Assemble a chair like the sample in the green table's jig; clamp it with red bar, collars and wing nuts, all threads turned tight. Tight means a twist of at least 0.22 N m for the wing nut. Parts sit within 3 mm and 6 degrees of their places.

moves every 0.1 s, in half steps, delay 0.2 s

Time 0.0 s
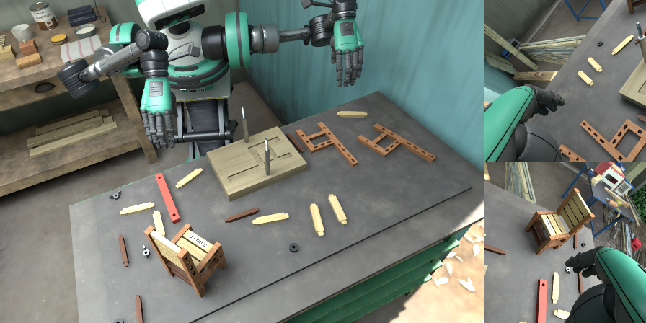C548 R441640417500600501502501400096t515488623i521606624m504606625r487607622l472604602e365626465 L556635463500600500499500600096t515512623i521394624m504394625r487393622l472396602e561647546

hold
Lm500502500
Li498500500m500519499r500511501l500502501
Li496500500m500544485r500542494l502524507
Li495500500m502555462r502563467l506554496
Lm502541456r503551448l507561468
Li498500500m502518469l505539455
Ll501511465
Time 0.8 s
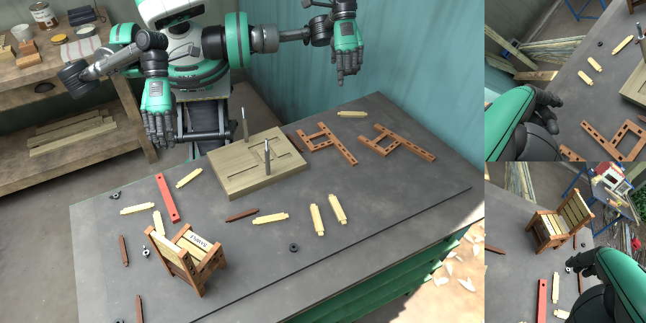C548 R441640417500600501502501400096t515488623i521606624m504606625r487607622l472604602e365626465 L557635463500600500499500600076t515512623i517395624m505447599r488450603l476437606e561647546

Lm500501494l500499484
Lm500500495r500499495l500499494
Rm500498500 Ll501500497
Ri498500500m500481499r500489501l500498501
Ri496500500m500456485r500458494l502476507
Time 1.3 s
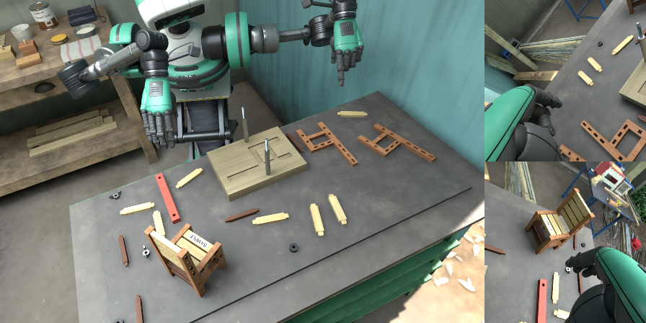C548 R441640417500600501502501400096t515488623i521606624m504606625r487607622l472604602e365626465 L557635463500600500499500600072t515512623i515394624m506457575r490460568l478461561e561647546

Ri495500500m502445462r502437467l506446496
Rm502459456r503449447l507439468
Ri498500500m502482469r502477457l505461455
Rl501489465
Rm500499494r500500496l500500486
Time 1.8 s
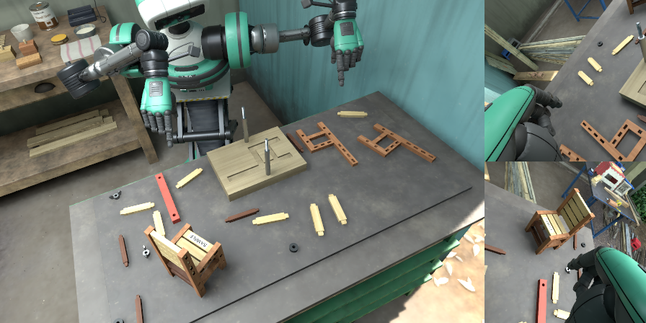C548 R441640417500600501502501400072t515488623i516604624m506545585r490540580l478541587e365626465 L557635463500600500499500600072t515512623i515394624m506457574r490460566l479461560e561647546

Rm500500495r500500498l500502495
Rr500500498l500501497 B502497504
Rr500500498 B509491516
R498500499r500500498l501500498 B518482532
Rr500500498 B526474547
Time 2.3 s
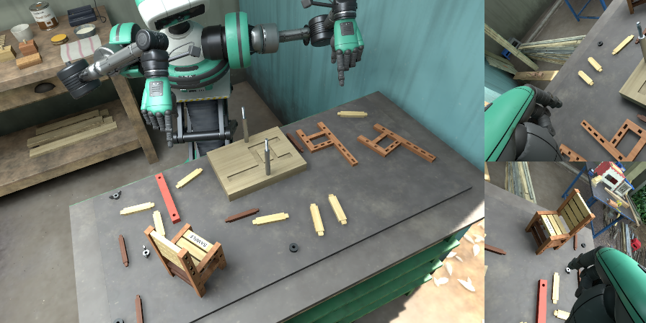C548 R441640417500600501502501400072t515488623i515605624m506544574r490540569l478539561e365626465 L557635464500600499499501600072t515512623i515394624m506457574r490460566l479461560e560647546

B533467558
Rr500501499 B538463566
Rr500501499 L498498499 B540461570
B539462569
B536465563
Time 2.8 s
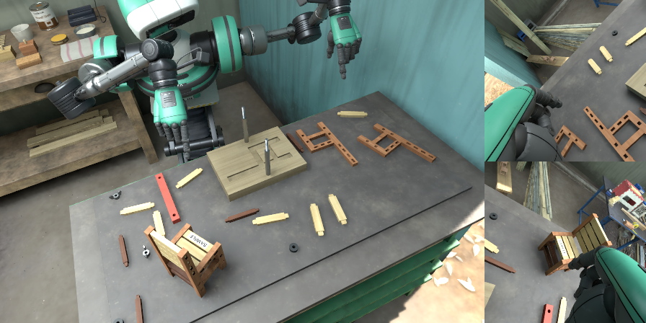C548 R452640405500600501521501402072t515488623i515605624m506544574r490540567l479539560e368626441 L557635472500600500480500598072t515512623i515394624m506457574r490460566l479461560e547647553

B530470554
B523477541
B514486526
hold
hold
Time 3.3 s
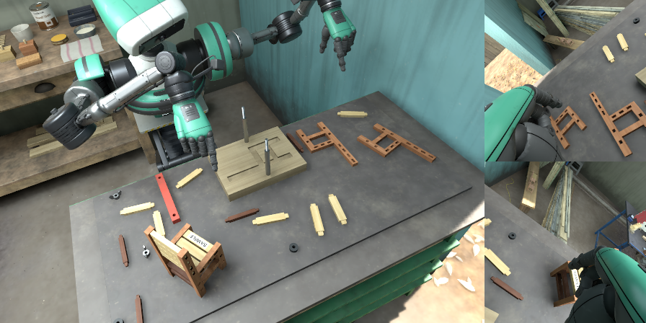C548 R466640394499600501539501408072t515488623i515605624m506544574r490540566l479539560e378626412 L556635481501600500462500592072t515512623i515394624m506457574r490460566l479461560e530647559

hold
hold
hold
hold
hold
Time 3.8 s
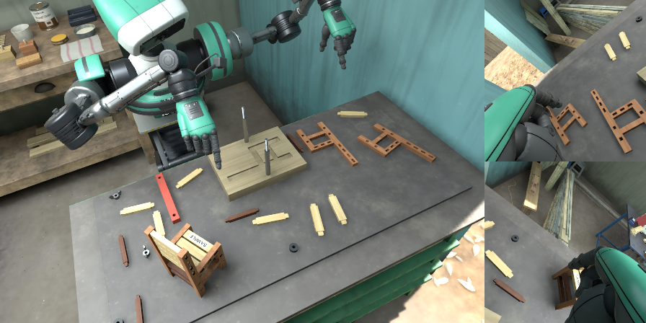C548 R467640395499600500540501408072t515488623i515605624m506544574r490540566l479539560e379626410 L556635482500600500461501592072t515512623i515394624m506457574r490460566l479461560e528647560

hold
hold
E488507
E462521
E433537
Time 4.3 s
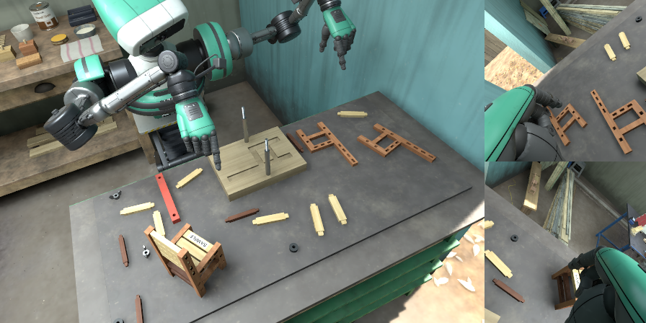C548 R467640395499600501540501408072t515488623i515605624m506544574r490540566l479539560e379626410 L556635482500600500461500592072t515512623i515394624m506457574r490460566l479461560e528647560

E416546
E421543
E447529
hold
hold
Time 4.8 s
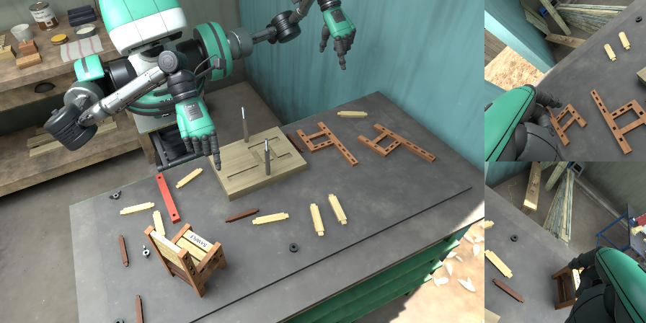C548 R467640395499600501540501408072t515488623i515605624m506544574r490540566l479539560e379626410 L556635482500600500461500592072t515512623i515394624m506457574r490460566l479461560e528647560

hold
hold
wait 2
R491486500
R478470501e481476503
R447462501e447464501
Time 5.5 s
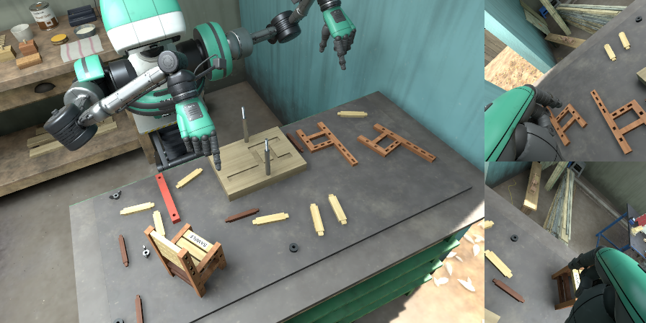C548 R467640395499600501540501408072t515488623i515605624m506544574r490540566l479539560e379626410 L556635482500600500461500592072t515512623i515394624m506457574r490460566l479461560e528647560

R422466503e420464503
R423474502e425474502
R443480501500500500500e447490501
R471494501e476498500
Re494502499
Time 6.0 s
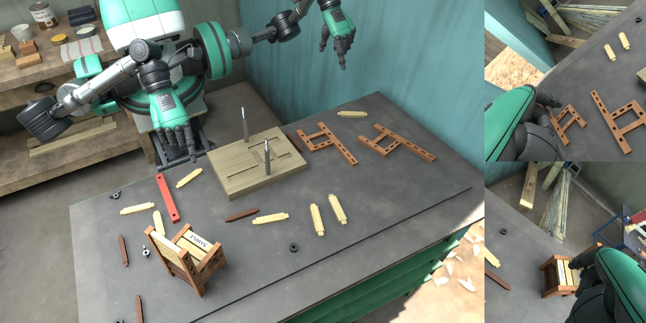C548 R453632395500600500540500408072t515488623i515605624m506544574r490540566l479539560e366619411 L556635482501600500461500592072t515512623i515394624m506457574r490460566l479461560e528646560

hold
hold
hold
hold
hold
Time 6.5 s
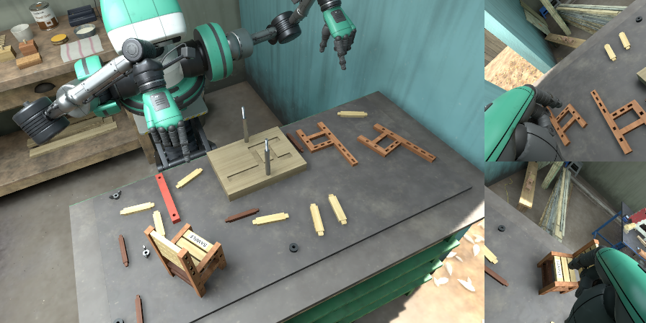C548 R451632395500600501540501408072t515488623i515606624m506544574r490540566l479539560e363620410 L556635482500600500461500592072t515512623i515394624m506457574r490460566l479461560e528647559

R500498500
hold
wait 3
R503502503503500497500
R505506509507500494500e494502499
R511510516513500490500e492504499
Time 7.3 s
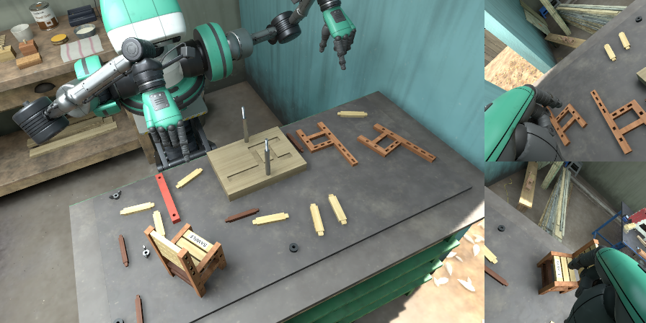C548 R450632395500600501540501408072t515488623i515606624m506544574r490540566l479539560e363620410 L556635482500600500461500592072t515512623i515394624m506457574r490460566l479461560e528647559

R515514522519502486500e492504499
R520516528525502483500e490508498
R523518536532502477500e488510497
R528518545540504474500e487514494
R530512552547508472500e485516495
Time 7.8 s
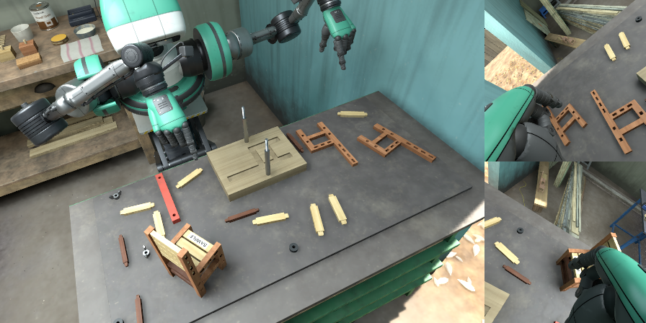C548 R455635401511598516540511409072t515488623i515605624m506544574r490540566l479539560e361621410 L556635482500600500461500592072t515512623i515394624m506457574r490460566l479461560e528647560

R528510560556510472500e482514497
R530500567564514469500e477516497
R529490569573518468500e477518497
R526478570583522470500e476524496
R522464564593526473500e473524497
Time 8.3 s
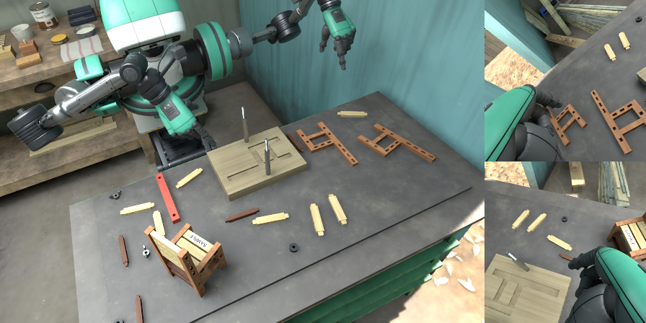C548 R463636417537575555538542418072t515488623i515606624m506544574r490540566l479539560e357624409 L556635482500600500461500592072t515512623i515394624m506457574r490460566l479461560e528647560

R518452558602530477500e472522499
R516440544612532483500e472526499
R516428529621534487500e471522501
R523430503622540490500e476522500
R536440477611544489500e482514501
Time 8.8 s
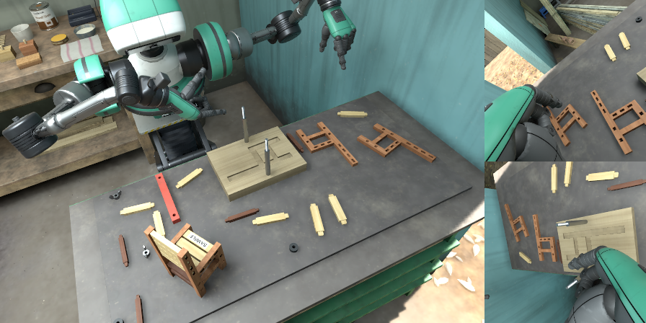C548 R470622432565503576534588468072t515488623i515606624m506544574r490540566l479539560e351630409 L556635482500600500461500592072t515512623i515394624m506457574r490460566l479461560e528647560

R546456459598546490500e496506500
R545470446591546491500e497498501
R539478436592546490500
R526488424592546488500
R511484415599544484500
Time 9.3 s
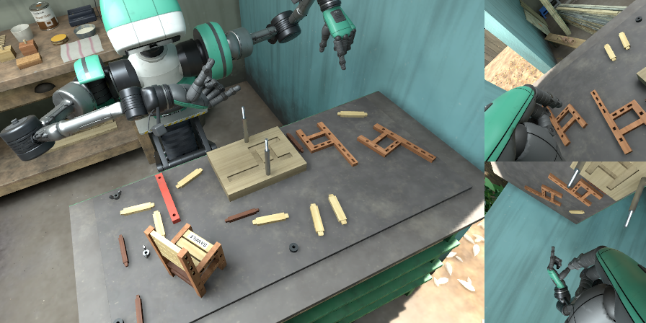C548 R479608424582450527541586531072t515488623i515606624m506544574r490540566l479539560e347632409 L556635482501600500461500592072t515512623i515394624m506457574r490460566l479461560e528647560

R482450405607542474500
R454416406611538465500
R432404410610534463500e476480511
R424420419607530464500e471484511
R422446429605526465500e473484512
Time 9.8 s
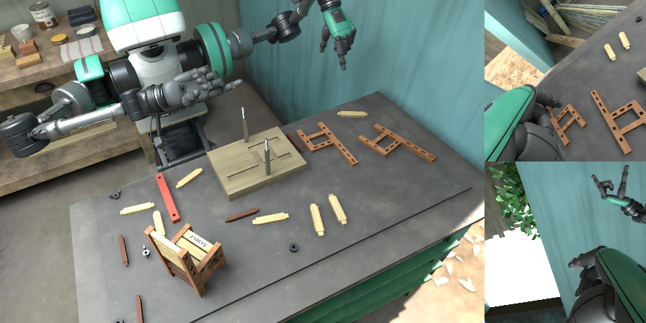C548 R476596395565452441574519565072t515488623i515606624m506544574r490540566l479539560e345630410 L556635482500600500461500592072t515512623i515394624m506457574r490460566l479461560e528647560

R422468442602524466500e473486512
R424490454598524470500
R423508467596524474500
R421524472595528478500
R420536483593532481500
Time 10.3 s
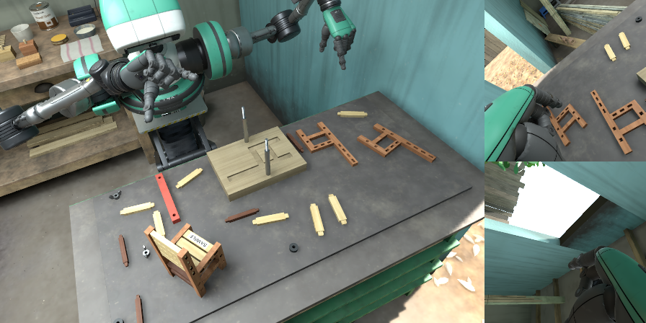C548 R456589379540510409581449530072t515488623i515606624m506544574r490540566l479539560e338626413 L556635482501600500461500592072t515512623i515394624m506457574r490460566l479461560e528646560

R422546494589532486500e478486515
R426556509585532491500e478486515
R431570518580534496500e484488513
R439576526575534498500e485494509
R442580529569534502500e489500506
